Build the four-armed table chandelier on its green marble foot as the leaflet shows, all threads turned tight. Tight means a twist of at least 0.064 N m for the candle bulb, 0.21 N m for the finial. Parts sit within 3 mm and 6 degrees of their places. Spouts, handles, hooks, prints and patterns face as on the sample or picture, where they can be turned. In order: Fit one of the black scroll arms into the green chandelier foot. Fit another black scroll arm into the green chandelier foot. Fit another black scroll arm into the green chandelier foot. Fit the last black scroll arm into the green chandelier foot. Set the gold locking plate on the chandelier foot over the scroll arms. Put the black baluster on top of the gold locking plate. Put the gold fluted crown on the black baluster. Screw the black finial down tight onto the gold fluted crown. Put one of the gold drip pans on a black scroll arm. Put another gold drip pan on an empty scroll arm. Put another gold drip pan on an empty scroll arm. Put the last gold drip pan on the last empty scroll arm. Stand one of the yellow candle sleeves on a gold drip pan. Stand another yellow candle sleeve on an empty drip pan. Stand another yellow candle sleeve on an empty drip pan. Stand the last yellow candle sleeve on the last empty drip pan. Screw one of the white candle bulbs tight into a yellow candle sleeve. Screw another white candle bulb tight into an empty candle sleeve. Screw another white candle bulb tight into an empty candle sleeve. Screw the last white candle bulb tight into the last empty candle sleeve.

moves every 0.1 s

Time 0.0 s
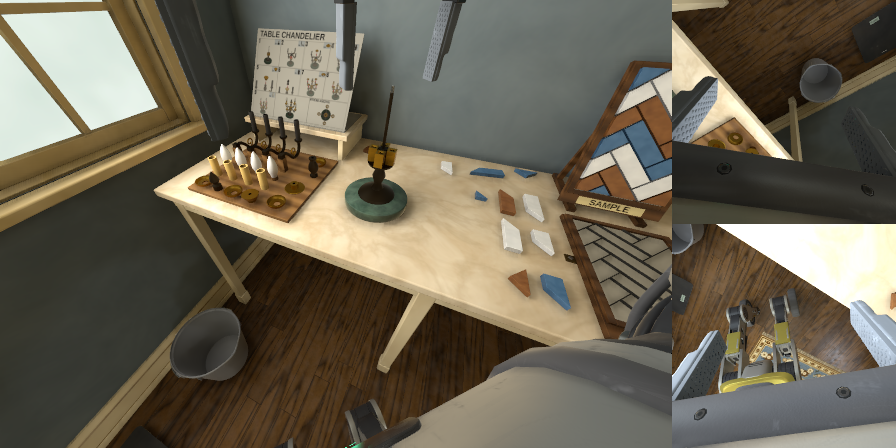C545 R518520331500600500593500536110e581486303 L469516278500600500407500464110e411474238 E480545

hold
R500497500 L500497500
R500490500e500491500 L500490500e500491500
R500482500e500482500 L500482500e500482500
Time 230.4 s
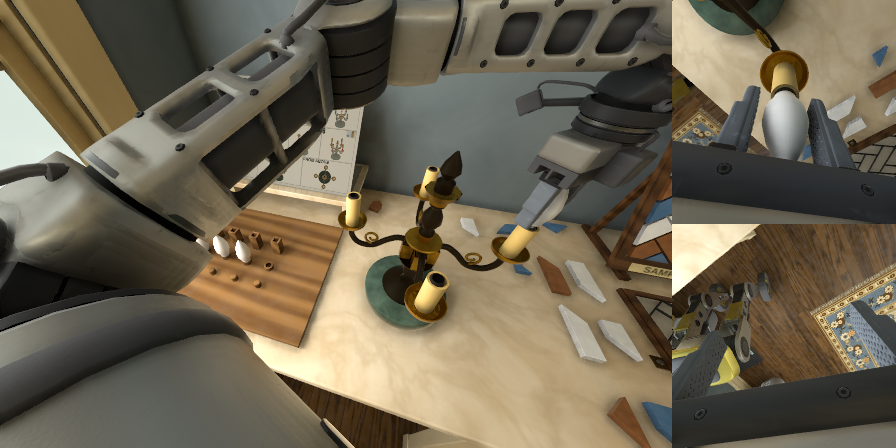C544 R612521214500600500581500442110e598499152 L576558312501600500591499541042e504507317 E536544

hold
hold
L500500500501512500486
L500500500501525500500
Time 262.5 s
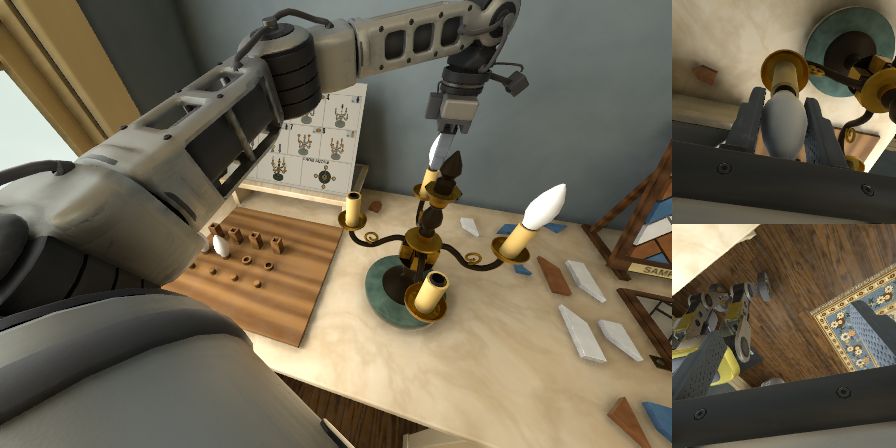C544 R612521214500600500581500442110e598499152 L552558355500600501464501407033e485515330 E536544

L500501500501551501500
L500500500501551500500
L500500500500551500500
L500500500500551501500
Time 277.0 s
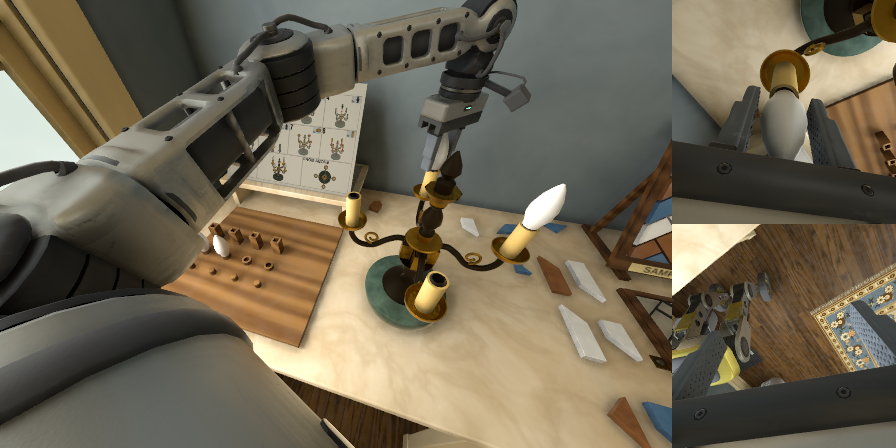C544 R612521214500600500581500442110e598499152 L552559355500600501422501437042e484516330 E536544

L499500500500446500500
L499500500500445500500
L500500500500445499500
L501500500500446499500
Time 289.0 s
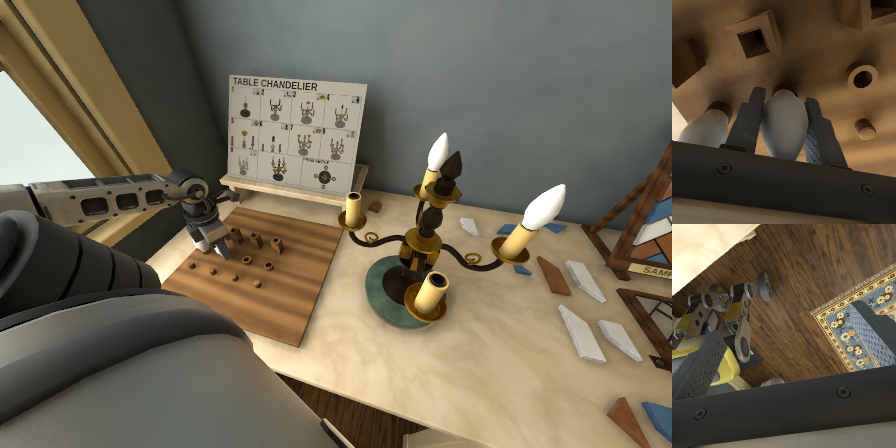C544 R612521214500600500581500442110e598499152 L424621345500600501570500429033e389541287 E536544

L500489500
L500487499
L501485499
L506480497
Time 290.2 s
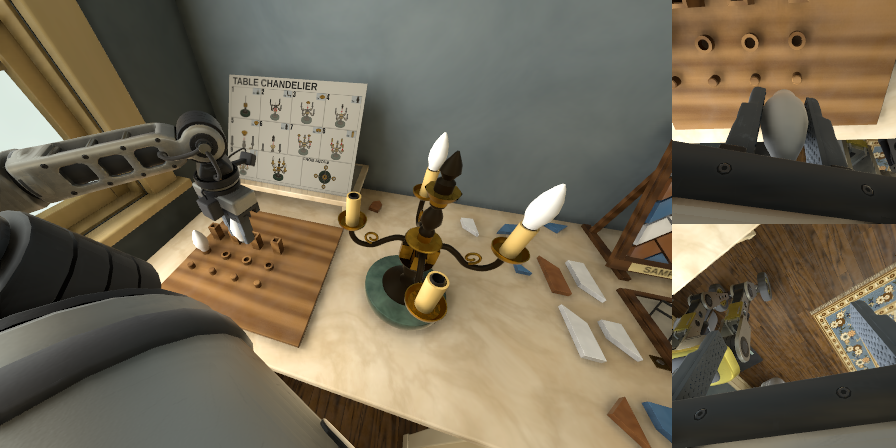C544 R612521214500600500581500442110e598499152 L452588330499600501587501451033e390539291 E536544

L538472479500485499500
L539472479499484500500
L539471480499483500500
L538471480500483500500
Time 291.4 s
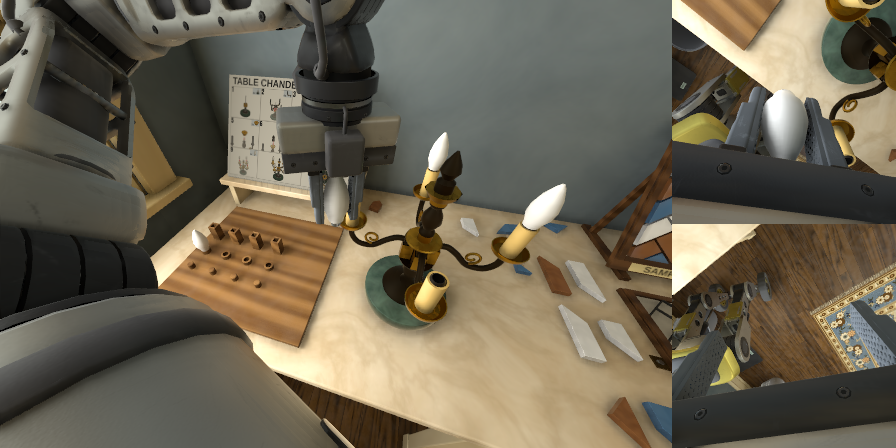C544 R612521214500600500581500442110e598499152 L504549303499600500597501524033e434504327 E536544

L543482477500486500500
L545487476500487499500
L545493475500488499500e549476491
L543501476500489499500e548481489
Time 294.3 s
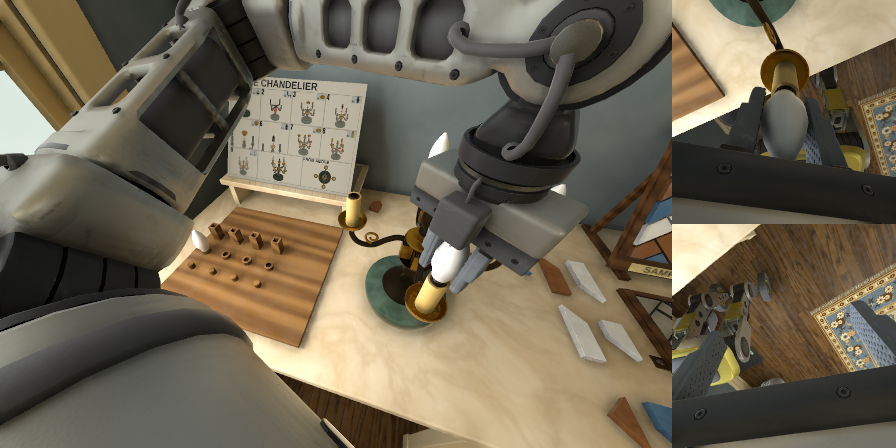C544 R612521214500600500581500442110e598499152 L533558287500600501550501413033e475504329 E536544

L501500500500554501500
L501500500500554501500
L501500500500554500500
L500500499500554500500
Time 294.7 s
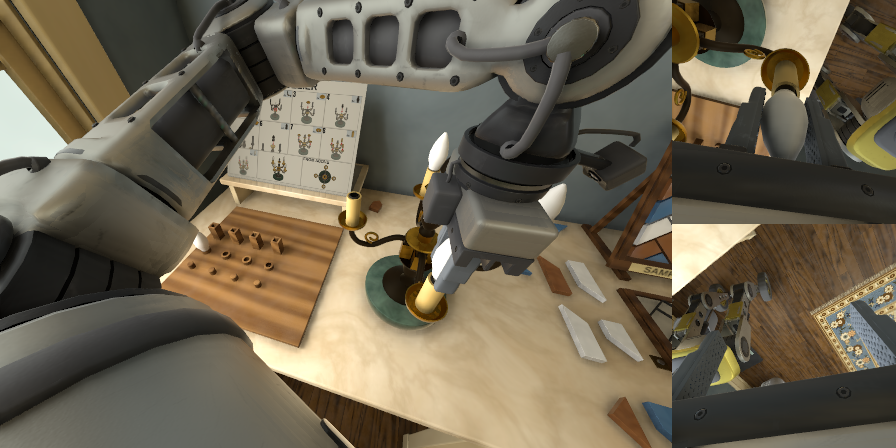C544 R612521214500600500581500442110e598499152 L533558287500600501470501405033e477510331 E536544

L500500499500554501500e503509502
L500500499500555501500
L500500499500555501500
L500500499500554501500
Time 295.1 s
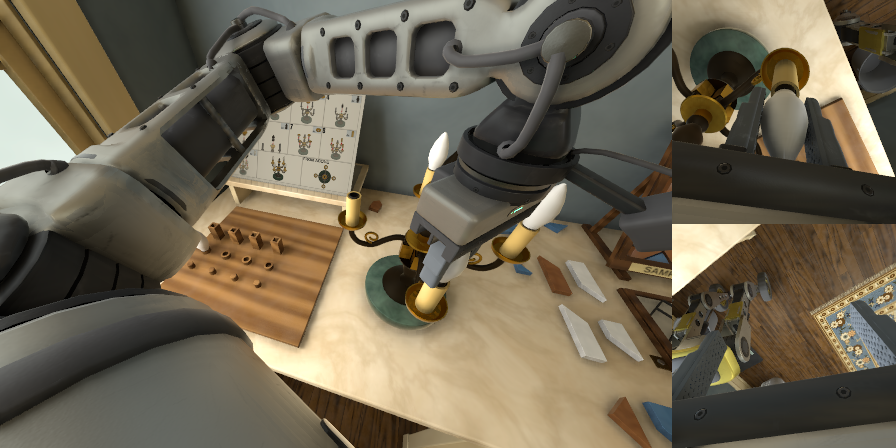C544 R612521214500600500581500442110e598499152 L533558288500600501409501458033e478515332 E536544

L500500499500554501500e501501500
L500500499500554501500e498495500
L499500499500554501500
L499500499500554501500e501501500
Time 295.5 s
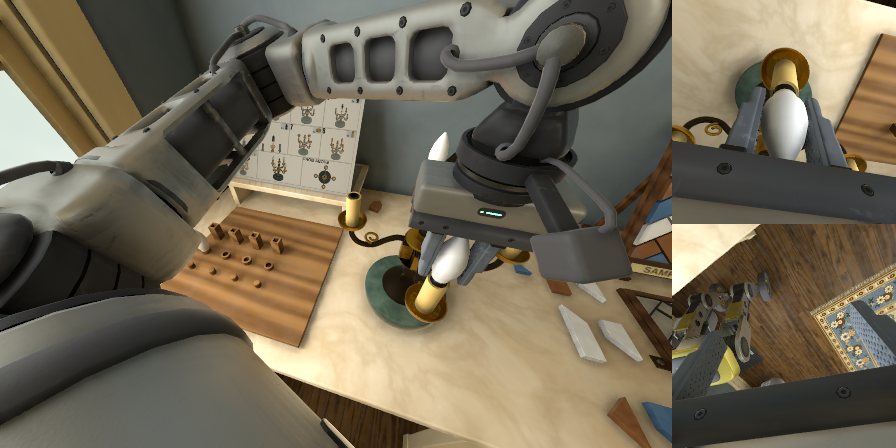C544 R612521214500600500581500442110e598499152 L533558288501600501408500538033e478517332 E536544

L499500499500554502500e501497499
L499500499500554502500
L499500499501555501500e502500499
L499500499501555501500e500495499
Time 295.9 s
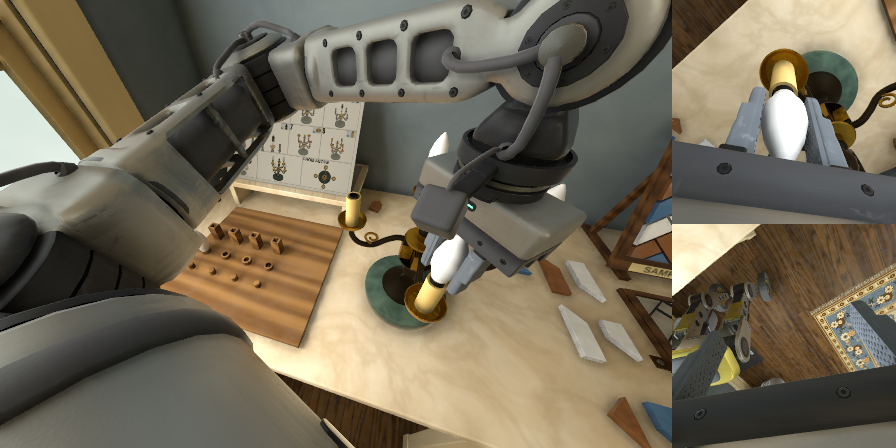C544 R612521214500600500581500442110e598499151 L533558287500600501466499594033e479517332 E536544

L499500500500550501500
L499499500500531501500
hold
hold
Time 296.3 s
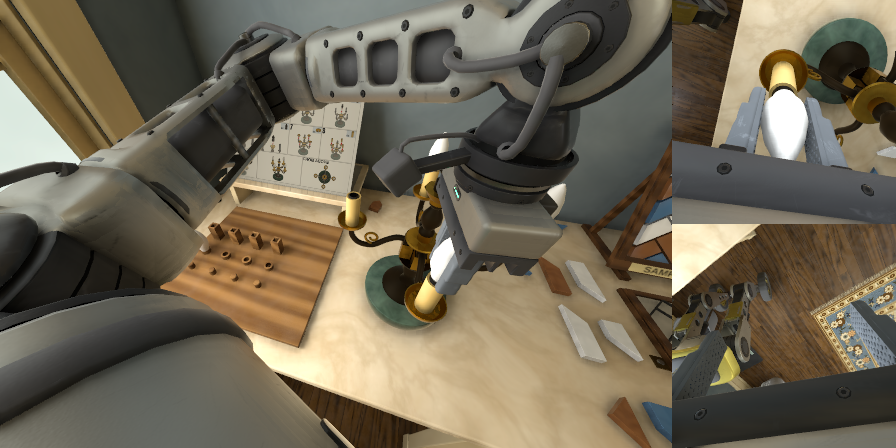C544 R612521214500600500581500442110e598499152 L533558287500600500514500599033e479518332 E536544

L500500500500500500500
hold
hold
L500500500501488499510
L500500500501475499509
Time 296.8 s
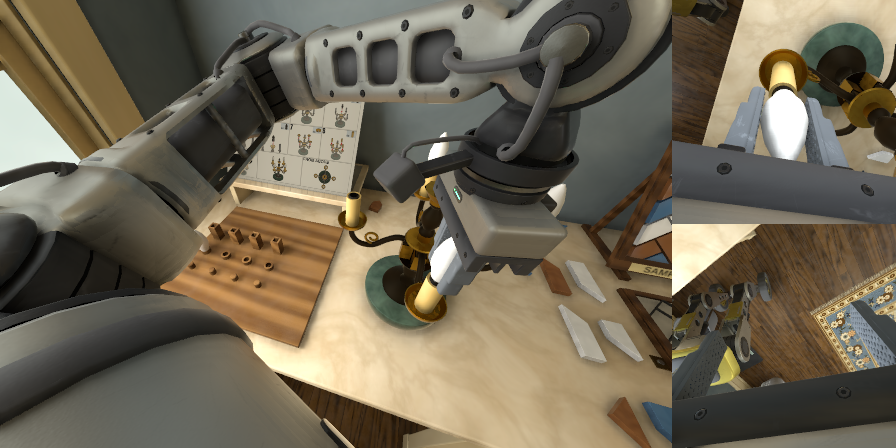C544 R612521214500600500581500442110e598499152 L533558287500600501501499600043e479517332 E536544

L499500500500462500500e496489499
L500500500500451500500
L500499500500447499500
L500500499500446499500
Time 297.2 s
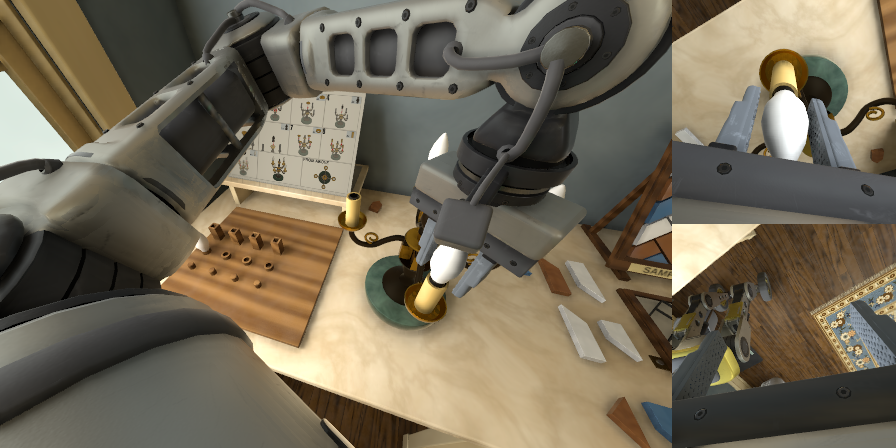C544 R612521214500600500581500442110e598499152 L533559287500600501434499575042e478513332 E536544

L500500500500445499500e496487497
L500500500500446499500
L500500500500446499500
L500500500500446499500e496487496
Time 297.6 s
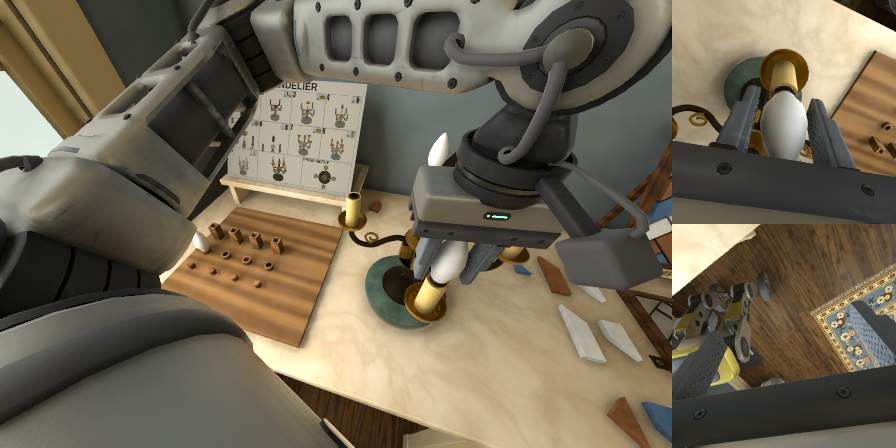C544 R612521214500600500581500442110e598499152 L533559287500600502400500502042e476508331 E536544

L500499500500446499500
L500500500500445499500
L500500500500445499500e496486495
L500500500499446499500
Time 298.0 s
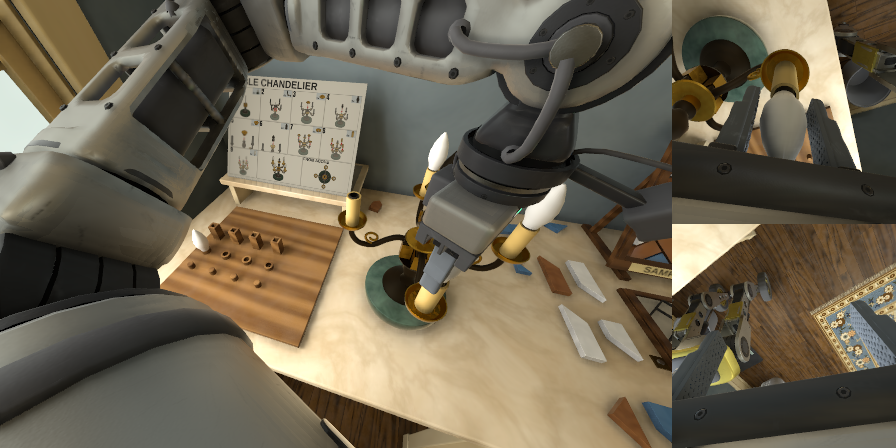C544 R612521214500600500581500442110e598499152 L533558287500600502432501427042e474501328 E536544

L500500500499446499500
L500500500500446500500e497484493
L500500500500446500500
L500499500500446499500
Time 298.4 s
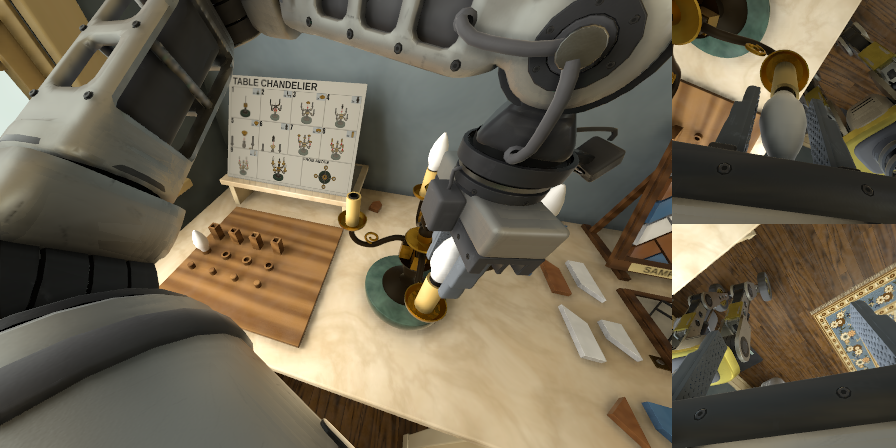C544 R612521214500600500581500442110e598499152 L533559287500600501508501400042e473495326 E536544

L500500500500446499500
L500500500500446500500e498483489
L500500499500446500500
L500500499500446499500
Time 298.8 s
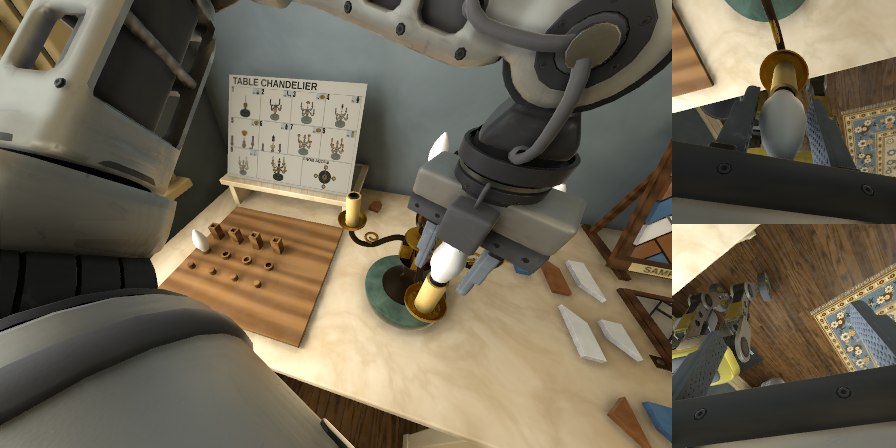C544 R612521214500600500581500442110e598499152 L533558287500600501579501438042e472488321 E536544

L500500500500446499500
L500500501500445500500e498482485
L500500500500445500500
L500499500500450499500
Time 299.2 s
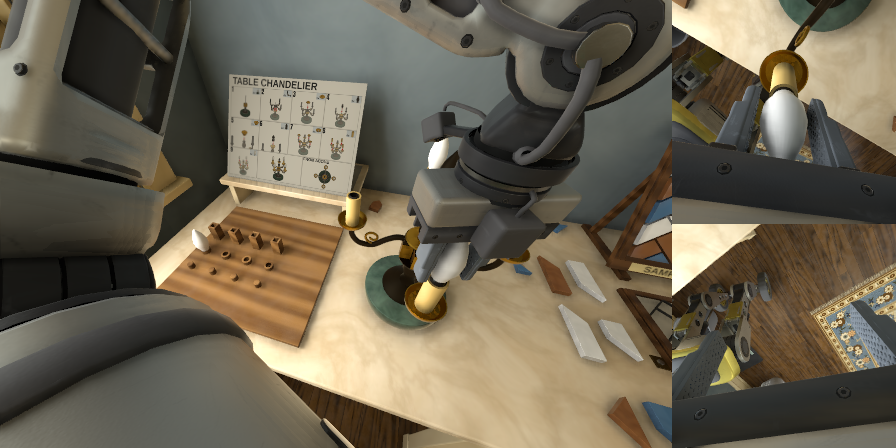C544 R612521214500600500581500442110e598499152 L533558287500600501599500517042e471481315 E536544

L500500500500469500500
L500500500
L500500500500499500500
hold
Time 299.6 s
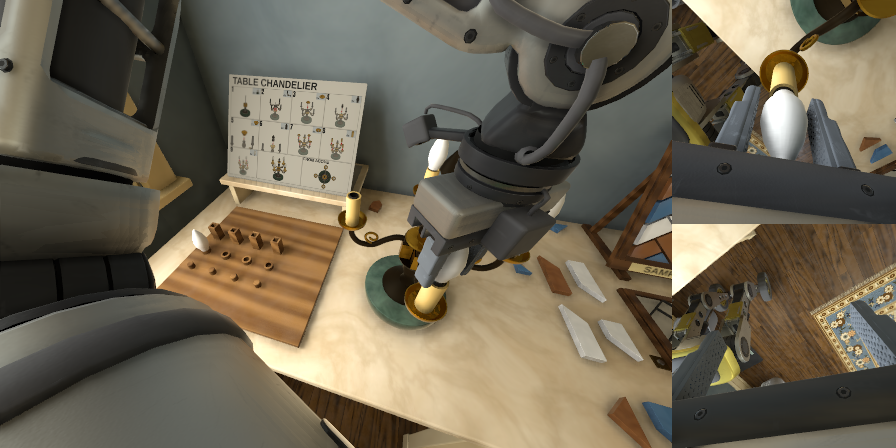C544 R612521214500600500581500442110e598499152 L533558287499600501594500534042e471478313 E536544

L500500500500502500486
L500500500500512500500
L500500500500524500500
L500500500500537500500
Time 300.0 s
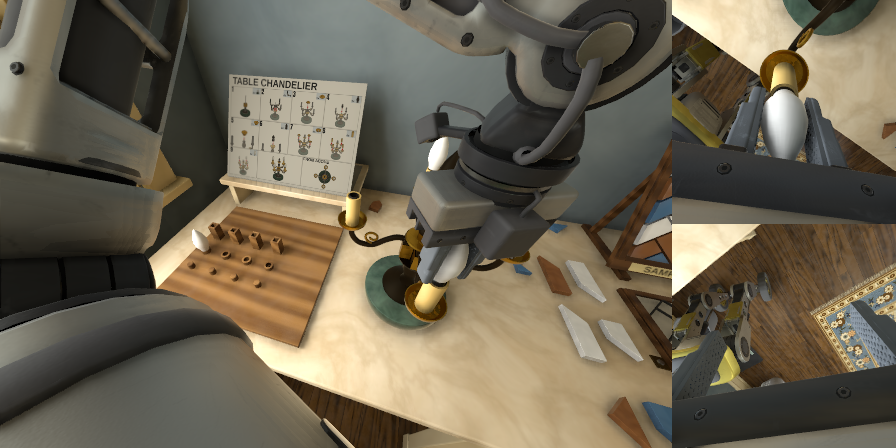C544 R612521214500600500581500442110e598499152 L533558287499600501599500516033e471480314 E536544

L500500500500547500500
L500500500500551500500
L500500500500551501500e503514511
L501500500500551501500
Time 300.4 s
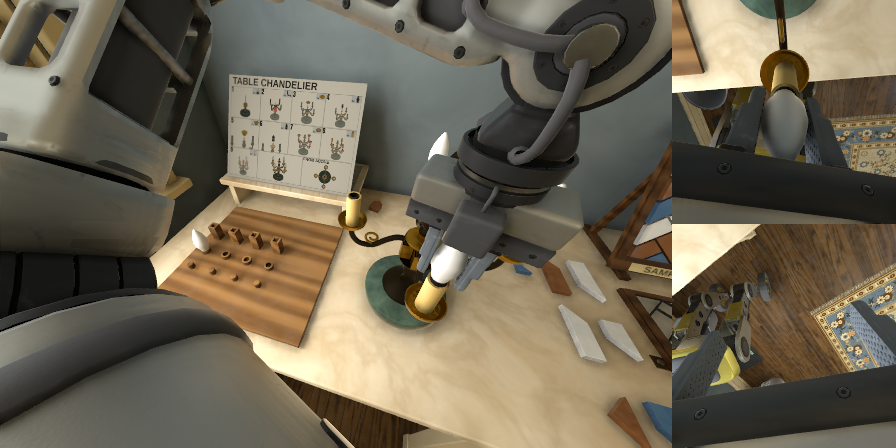C544 R612521214500600500581500442110e598499152 L533558287500600501577501437033e472487320 E536544

L501500500500552501500
L500500500500552501500
L500500500500551500500e502512507
L501500500500551500500
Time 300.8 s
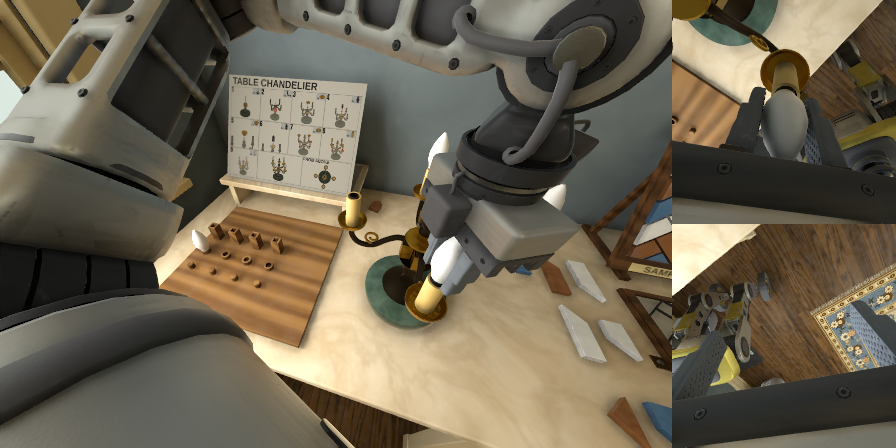C544 R612521214500600500581500442110e598499152 L533559287500600501510501400033e472494325 E536544

L501500500500552501500
L501500500500552501500
L500500499500552500500
L500500499500552500500e503511504
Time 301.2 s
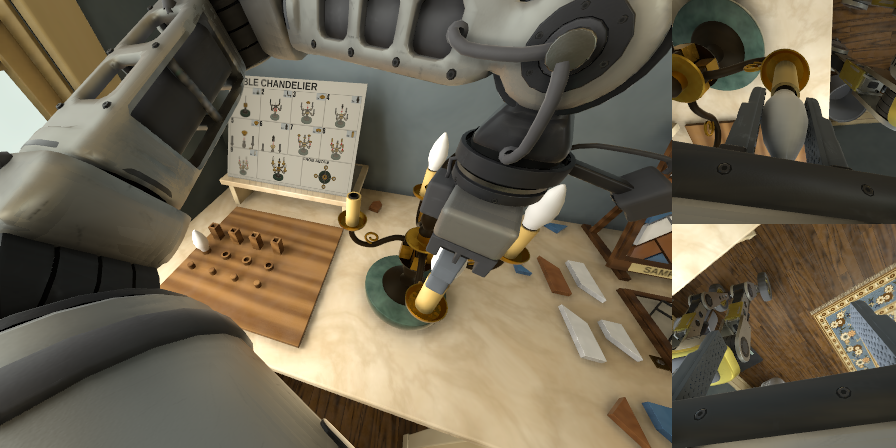C544 R612521214500600500581500442110e598499152 L533559287500600501436501424033e474501328 E536544

L500500499500552501500
L500500499500552501500
L500500499500551501500
L500500499500551501500e503510503
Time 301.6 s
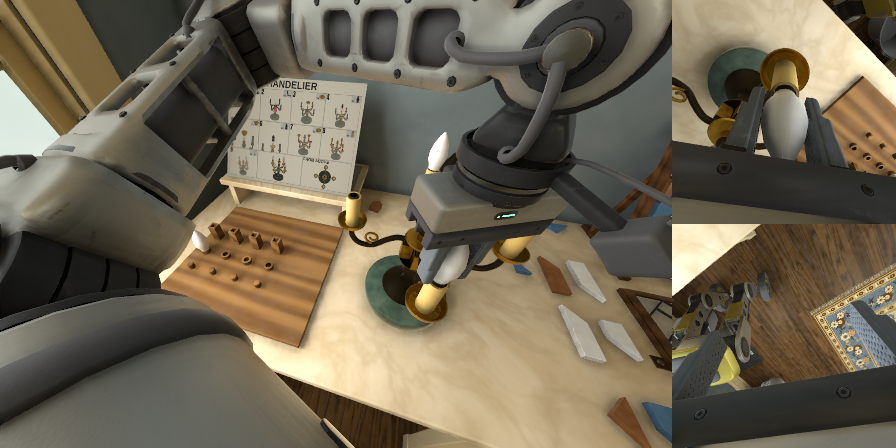C544 R612521214500600500581500442110e598499152 L533559287500600501400500492033e475506330 E536544

L500500499500552501500
L499500499500552501500
L499500499500552501500
L499500499500552501500e504510502
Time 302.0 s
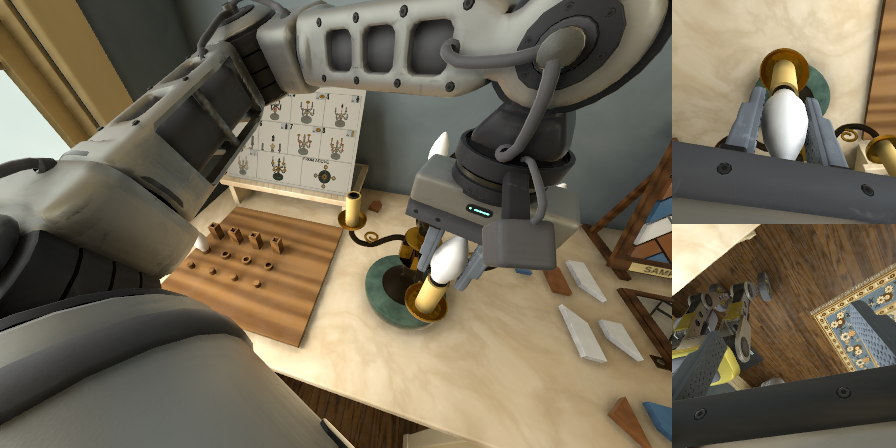C544 R612521214500600500581500442110e598499152 L533559287501600501424500565033e477512332 E536544

L499500499500552501500
L499500499501552501500
L499500499501552501500
L499500499501552501500e504506500
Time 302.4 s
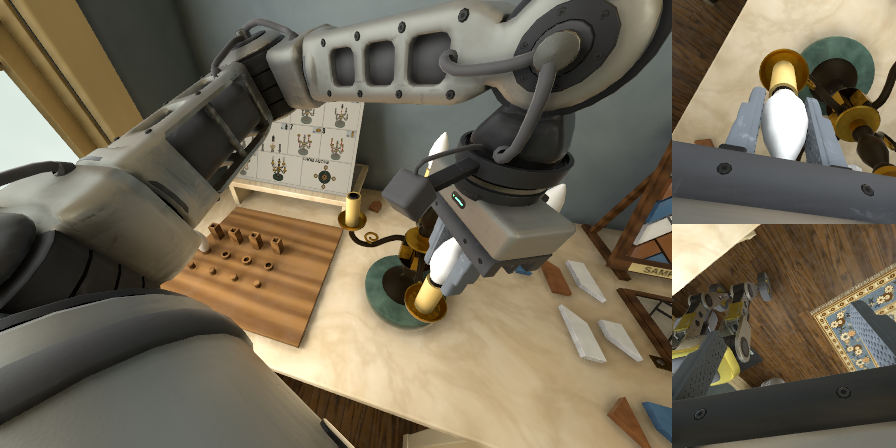C544 R612521214500600500581500442110e598499152 L533559287501600500494500600033e478517332 E536544

L499500500501548501500
L499500500501530501500
hold
hold
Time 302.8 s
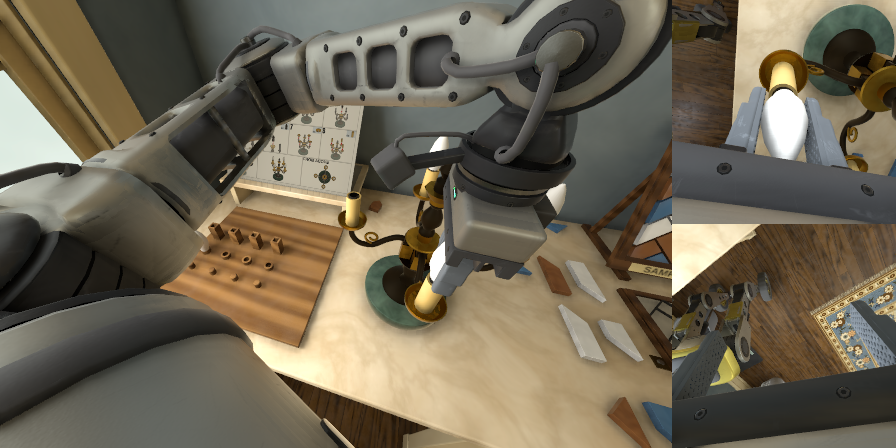C544 R612521214500600500581500442110e598499152 L533559287500600501530499596033e479518333 E536544

hold
L500500500500488500510
L500500500500475500509
L500500500501463500500
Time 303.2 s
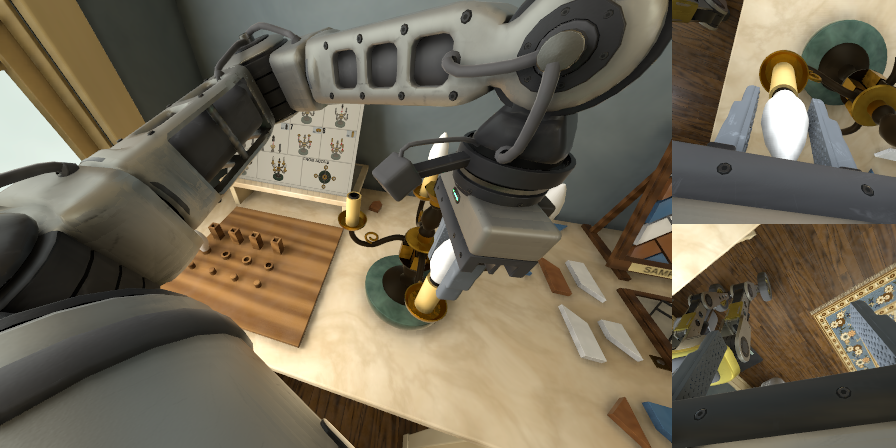C544 R612521214500600500581500442110e598499152 L533559287500600501511500599043e479518332 E536544

L500500500501453499500
L500500500500449499500e495488499
L500500500500448499500
L500500500500448499500
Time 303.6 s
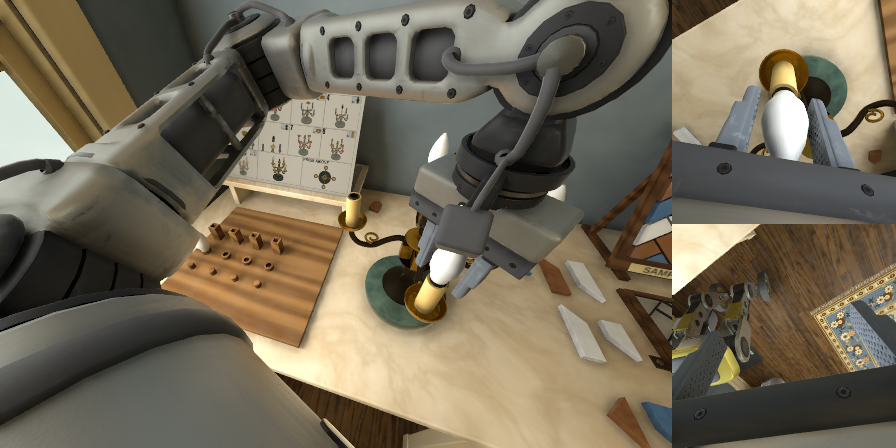C544 R612521214500600500581500442110e598499152 L533559287500600501441499580042e478513332 E536544

L500500500500449499500
L500500500499449499500e495487497
L500500500499448499500
L500499500500448500500
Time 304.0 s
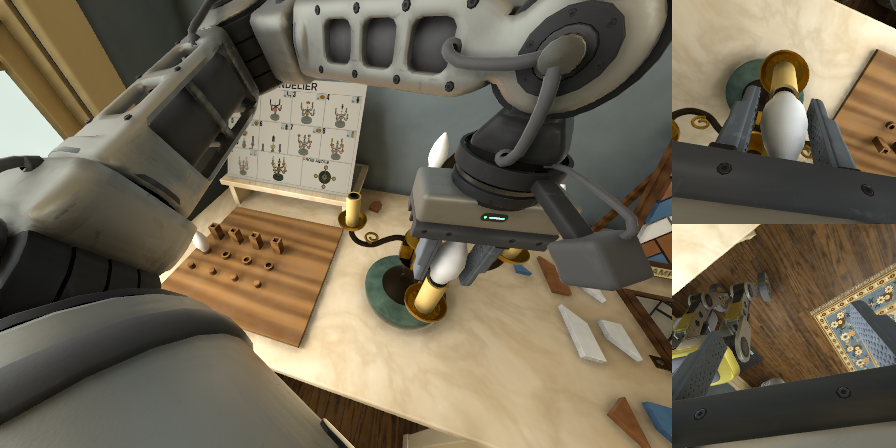C544 R612521214500600500581500442110e598499152 L533559287500600501400500504042e476508331 E536544

L500499500500449500500
L500500500500449499500e496487496
L500500500500448499500
L500500500500448499500
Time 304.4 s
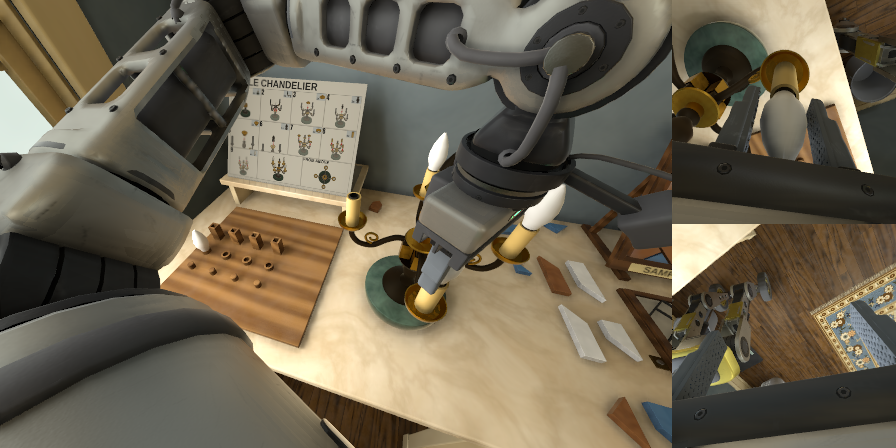C544 R612521214500600500581500442110e598499152 L533559287500600501420501440042e475503329 E536544

L500500500500448500500e497486494
L500500500500449500500
L500500500500449499500
L500500500500448499500
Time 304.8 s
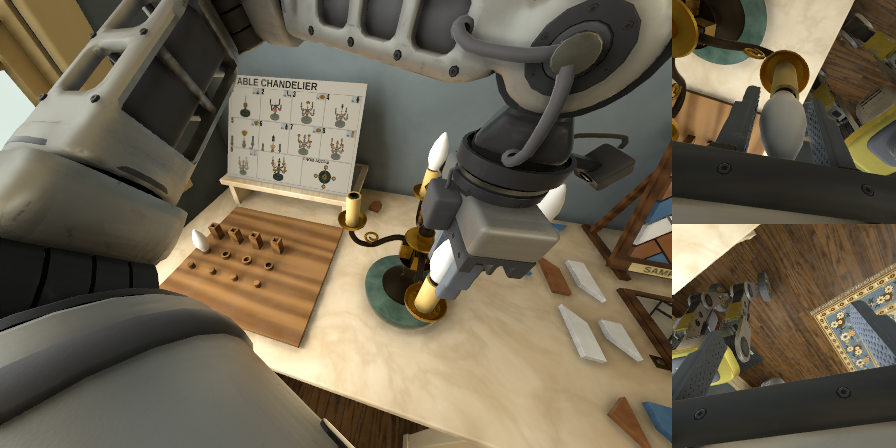C544 R612521214500600500581500442110e598499152 L533559287500600501486501401042e473497326 E536544

L500500500500448499500e497484492
L500500500500449500500
L500500500500449500500
L500500500500448499500
